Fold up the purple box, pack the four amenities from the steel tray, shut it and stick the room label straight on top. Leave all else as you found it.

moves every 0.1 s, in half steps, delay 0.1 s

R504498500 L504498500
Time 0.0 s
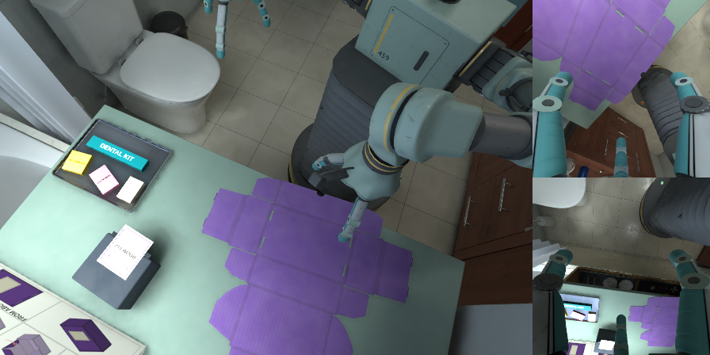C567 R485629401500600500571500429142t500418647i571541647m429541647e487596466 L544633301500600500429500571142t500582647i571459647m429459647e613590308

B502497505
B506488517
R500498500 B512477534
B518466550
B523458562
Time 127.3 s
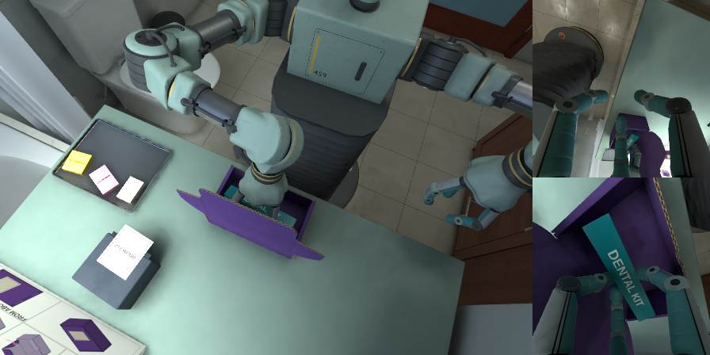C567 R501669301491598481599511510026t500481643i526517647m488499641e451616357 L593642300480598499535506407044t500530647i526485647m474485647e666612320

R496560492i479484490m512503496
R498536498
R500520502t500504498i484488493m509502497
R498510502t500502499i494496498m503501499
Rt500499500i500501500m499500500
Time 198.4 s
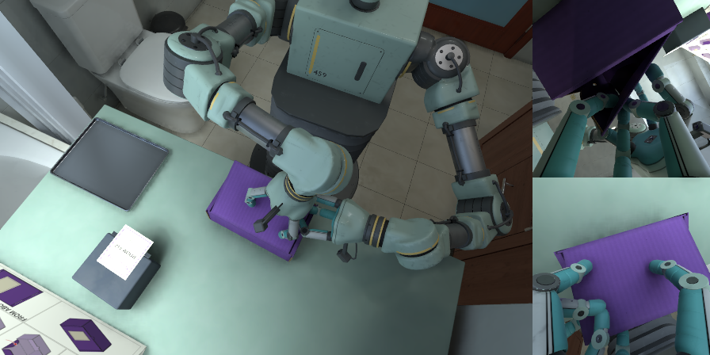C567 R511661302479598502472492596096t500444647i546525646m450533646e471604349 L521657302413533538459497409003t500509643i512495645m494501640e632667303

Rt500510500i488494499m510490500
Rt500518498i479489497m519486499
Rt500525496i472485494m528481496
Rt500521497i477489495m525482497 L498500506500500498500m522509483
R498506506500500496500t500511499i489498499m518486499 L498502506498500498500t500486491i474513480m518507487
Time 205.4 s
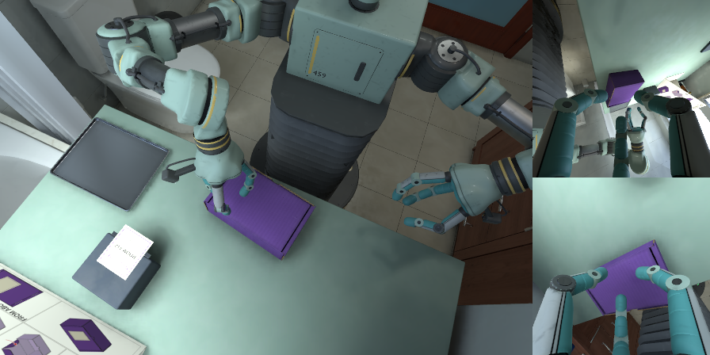C567 R481652305510593464522533592046t500470647i527516647m473516647e431621378 L578642299440580494510501401045t500530647i526484647m474485646e667633317

R374476492472598478500t500501500i498499500m501499500 L584492511523486416500
R374476490472598478500 L562492509517490438500
R376478486472598478500 L536494507
R380488478472598480500t500499500 L514496506504498484500
R388502468472598480500
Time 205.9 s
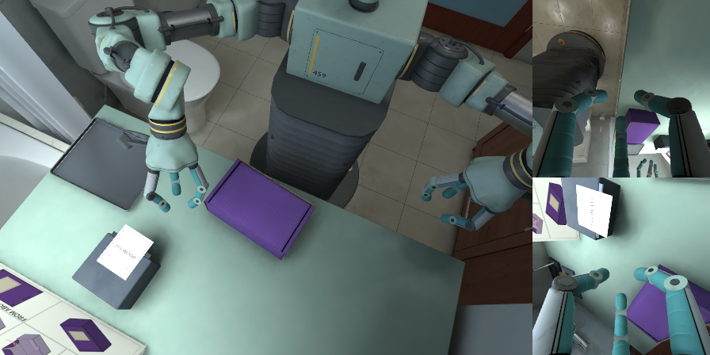C567 R456647302492584447576539551042t500472647i525515647m475514646e425625388 L592641300479598502519506402045t500530647i526484647m474485646e662620315

R403526449472596480500
R421544439474592480500e515530462
R449542449480568486500e516518466
Re512506476
hold
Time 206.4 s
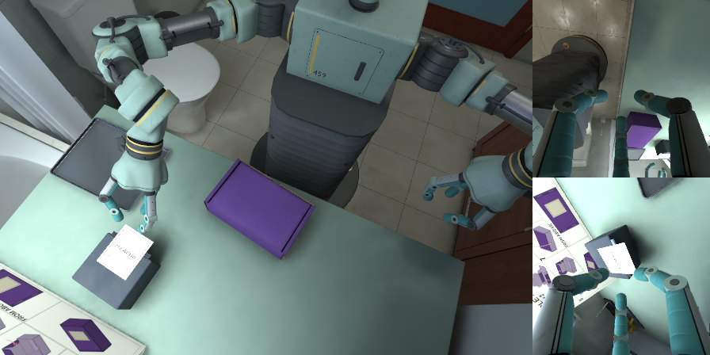C567 R439653292470578445594532494042t500471647i525515647m475514647e426630384 L592641300481598502519506402045t500530647i526484647m474485646e662620314

hold
hold
hold
hold
hold
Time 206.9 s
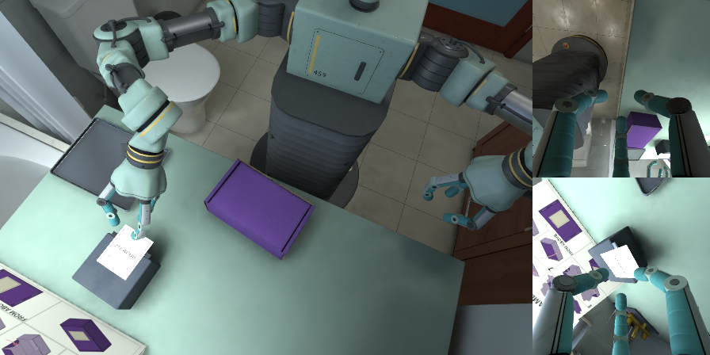C567 R438654292468577445594532489042t500471647i525515647m475514647e426630384 L592641301481598502519506402045t500530647i526484647m474485646e662620314

L502498500
R498496504
hold
R498496502
hold
hold
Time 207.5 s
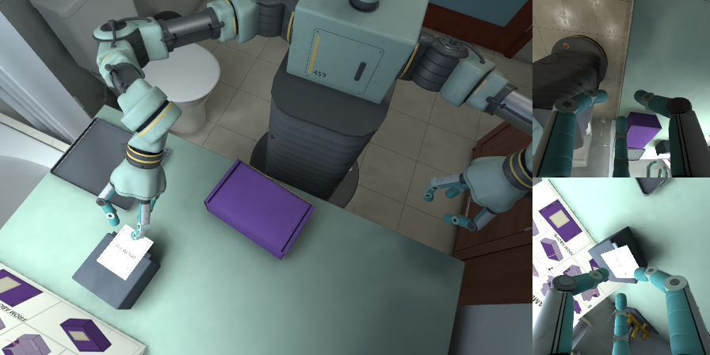C567 R438653292468577445594532490042t500471647i525515647m475514647e426630384 L593641300481598502519506402045t500530647i526484647m474485646e662620314

hold
R500530498e498512502
R498562494e498524500
R496574492
R496562492
R492536488
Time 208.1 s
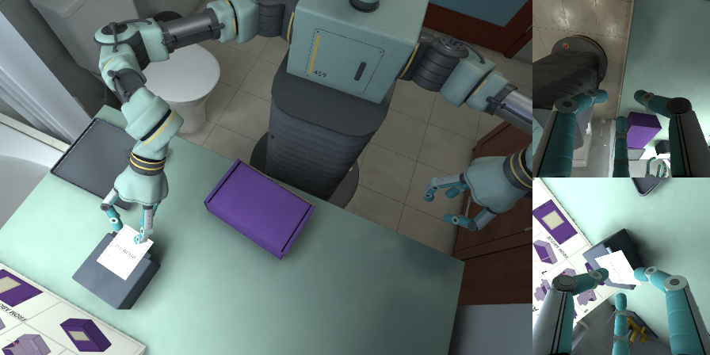C567 R438662290468577445594532490042t500471647i525515647m475514647e426633384 L593641300481598502519506402045t500530647i526484647m474485646e662620314

R490518484
R490504482
R492498484
hold
R496498496
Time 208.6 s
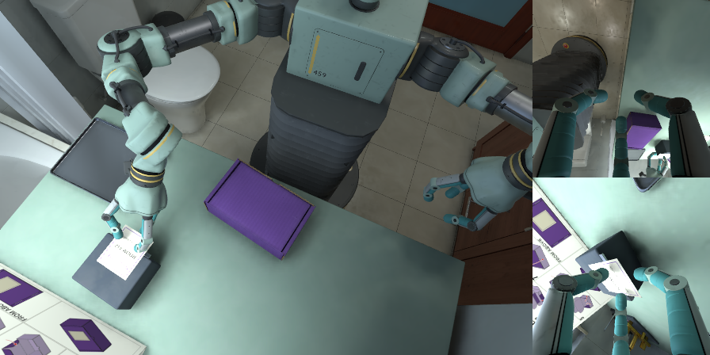C567 R436665287468577445594532490042t500471647i525515647m475514647e427635383 L593641300481598502519506402045t500530647i526484647m474485646e662620314

hold
Rt500504500i496498500m504498500
Rt500505500i496497500
Rt500505500i496497500m504498500
Rt500505500i496497500m504498500
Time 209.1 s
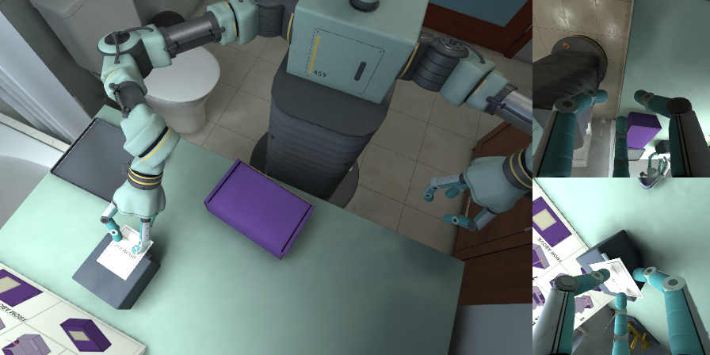C567 R435665287468577445594532490034t500476647i522512647m478512647e427635382 L593641300481598502519506402045t500530647i526484647m474485646e662620314

Rt500505500i495498500m504498500
Rt500505500i495498500m504498500
Rt500505500i495498500m504498500
Rt500505500i495497500m504498500
Rt500505500i495497500m504497500
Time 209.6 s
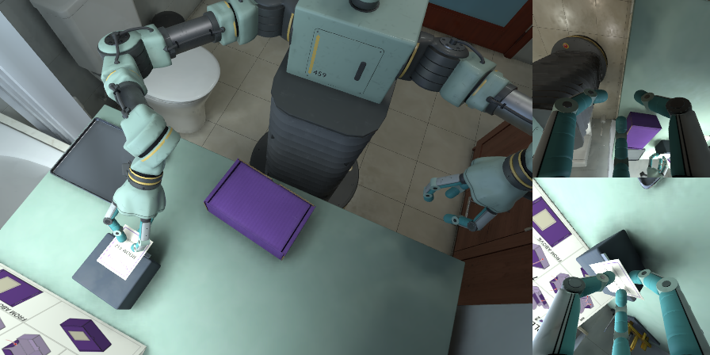C567 R435665287468577445594532490020t500484647i515509647m484510647e427635382 L593641300481598502519506402045t500530647i526484647m474485646e662620314

Rt500505500i495497500m504497500
Rt500505500i495497500m505497500
Rt500505500i495497500m505498500
Rt500505500i495497500m505498500
Rt500506499i499499499m505497499
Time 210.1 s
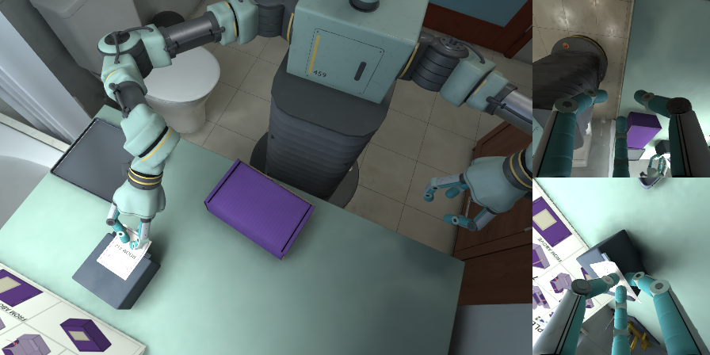C567 R435665287468577444594532490008t500489647i510506648m488506647e427635382 L593641300481598502519506402045t500530647i526484647m474485646e662620314

Rt500507499m506497499
Rm506497499
Rm506498500
R502502504t500505497i493496497m505498497
Rt500508495i489493494m509496494
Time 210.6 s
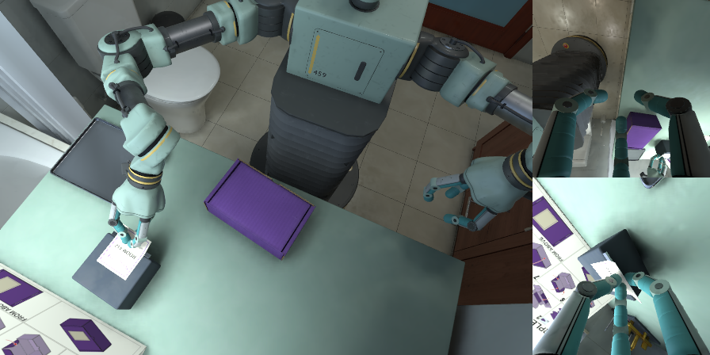C567 R435665286468576444594532489003t500492648i510506647m492503648e427635382 L593641300481598502519506402045t500530647i526484647m474485646e662620314

hold
Rt500509495i490494494
Ri490494495
hold
hold
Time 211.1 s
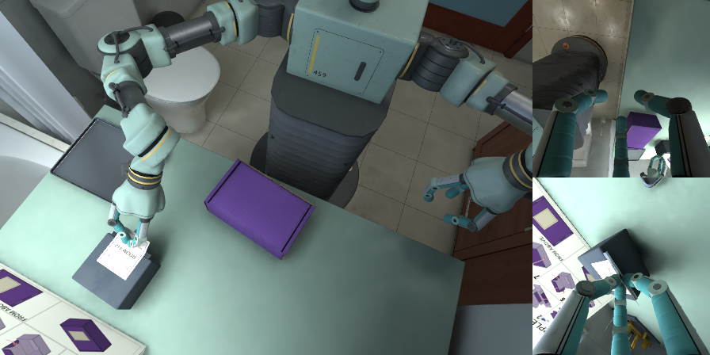C567 R435664286467576444594532489000t500492647i508505646m493502646e427635382 L593641300481598502519506402045t500530647i526484647m474485646e662620314

R502492506
R502482504
R500468502
R500452500
R498440496
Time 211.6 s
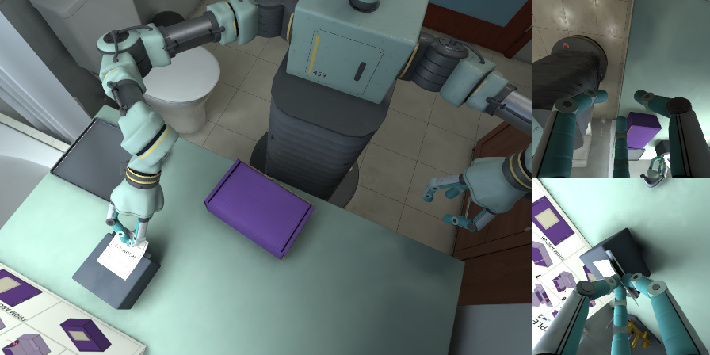C567 R435660286468577445594532490000t500493647i507505647m493503646e427633382 L593641300481598502519506402045t500530647i526484647m474485646e662620315

R496432494t500506498i494496497m506498497
R498424498
R504422508t500506497
R504438512
Ri494495496
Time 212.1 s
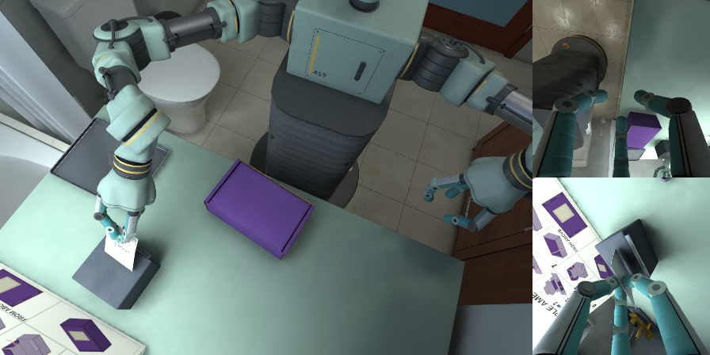C567 R435648286468577445594532490000t500493647i507505647m493503646e428625381 L593641300481598502519506402045t500530647i526484647m474485646e662620315

L500498504
hold
hold
hold
R542494517
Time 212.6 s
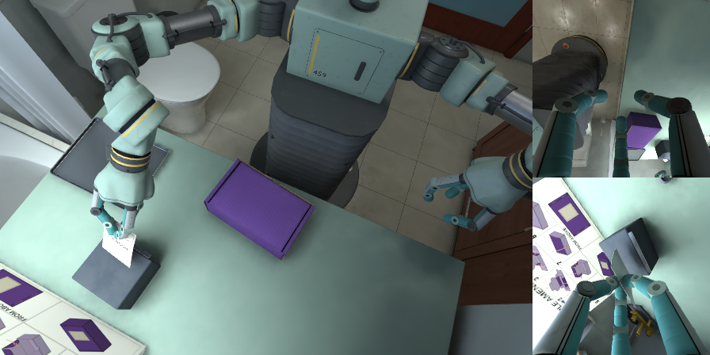C567 R435646287468577445594532490000t500493647i507505647m493503646e429624381 L593641300481598502519506402045t500530647i526484647m474485646e662620314

R583492535500500502500
R619490546e514464490
R633490552502500504500e524448482
R637490554t500507497m507496496
R637492556i493494495
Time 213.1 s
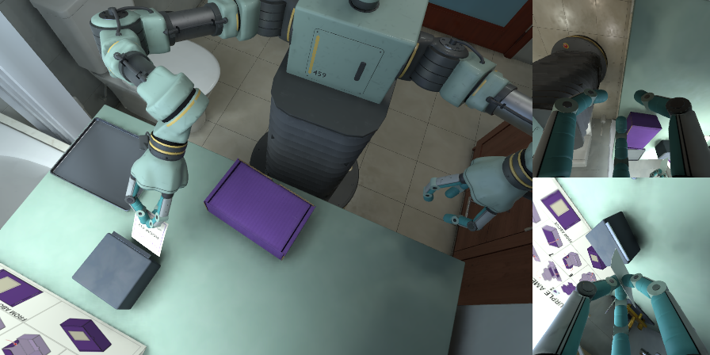C567 R458645295466576445594534490000t500494647i507505647m493503646e431617379 L593641300481598502519506402045t500530647i526484647m474485646e662620315

R635494556504500502500t500508496i492494495m509496495e545442461
R635498554e555440455
R635502554504500504500
R635508554t500507497i493495496m507496496
R635514554t500506497i494495497m506497497e579452441
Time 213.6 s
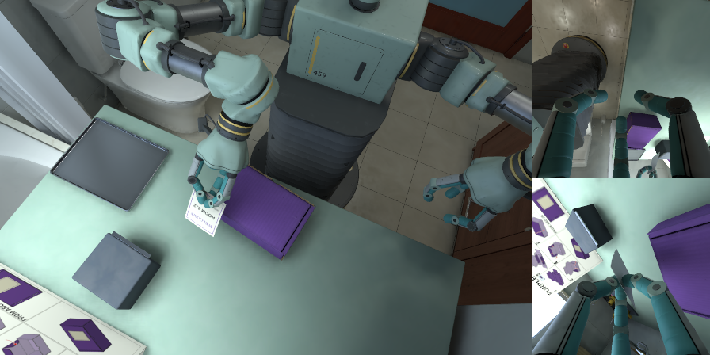C567 R481645304465577446593536490000t500494647i507505647m493503646e441606371 L593641300481598502519506402045t500530647i526484647m474485646e662620314

R627516552e581456443
R593512541e563468457
Ri494495496
hold
hold
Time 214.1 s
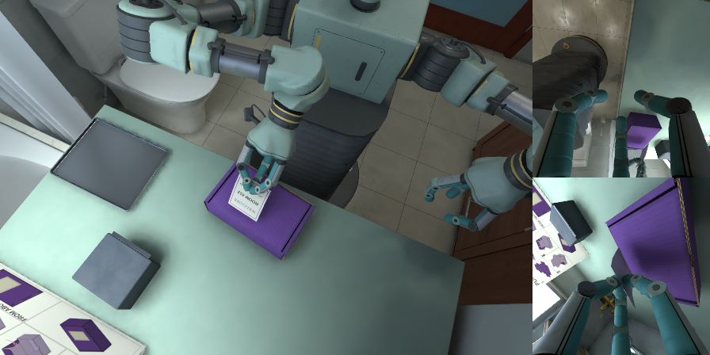C567 R498648311464576446593536490000t500494647i507505647m493504647e452600363 L593641300481598502519506402045t500530647i526484647m474485646e662620314

hold
R500498502
R500500502
R500510504
R500524506
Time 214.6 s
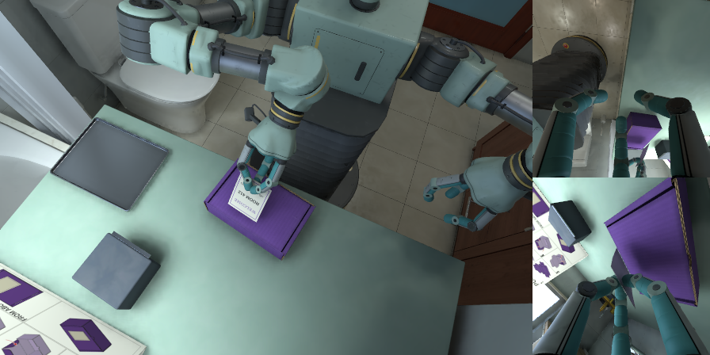C567 R498648311465577446593536490000t500494647i507505647m493504647e452600363 L593641300481598502519506402045t500530647i526484647m474485646e662620314

R498530506
R500530506500500498500
R504532512508500494500
R508536518516500490500
R508534518526500484500
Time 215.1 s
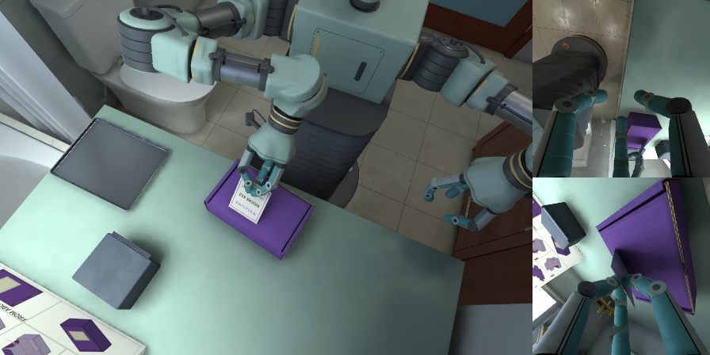C567 R499655312466579449594534491000t500494647i507505647m493504647e451605361 L593641300481598502519506402045t500530647i526484647m474485646e662620314

R506528514530500480500
R504522510534500478500
R502518508534500476500
R500514504534500478500
R498512502532500478500
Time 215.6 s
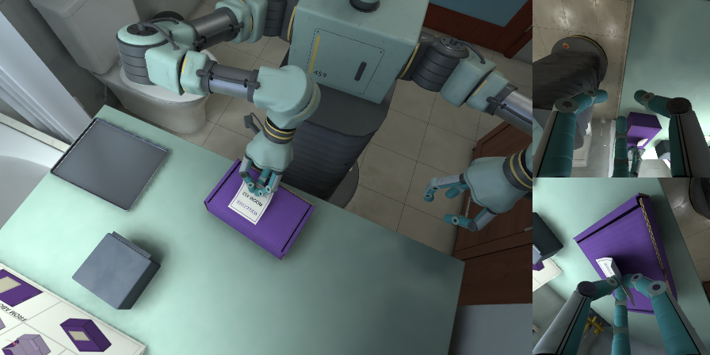C567 R500660314479592467598522497000t500494647i507505647m493504647e449612361 L593641300481598502519506402045t500530647i526484647m474485646e662620314

R498510500532500480500
R496510498530500480500
R496510498530500480500
R496510498530500480500t500504498i496496498m505498498
R496508498526504482500t500501499i499499499m502499499
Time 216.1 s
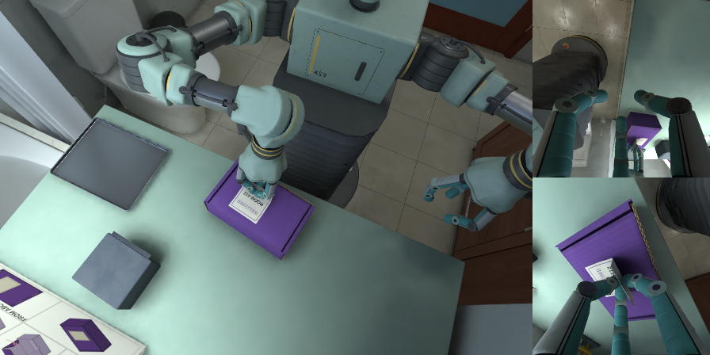C567 R500663314493599489600507501000t500494647i507505647m493504647e448616360 L593641300481598502519506402045t500530647i526484647m474485646e662620314

R496506500522506484500t500499500i501500500m499500500
R496506498518510488500t500498500i502501500m498501500
R496506498516510488500t500497500i503502500m497502500
R496506496516510490500t500496500i504502500m496502500
R496508496514508490500t500488500i511506500m491506500
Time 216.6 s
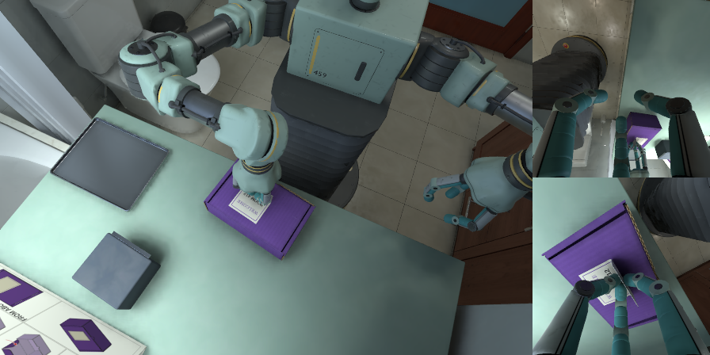C567 R500665313502600502600498495009t500489647i511508647m489506647e448619359 L593641300481598502519506402045t500530647i526484647m474485646e662620314

R496508498512504492500t500490499i512505499m493505500
R498510500506502496500i511505499
hold
hold
Rm499500500
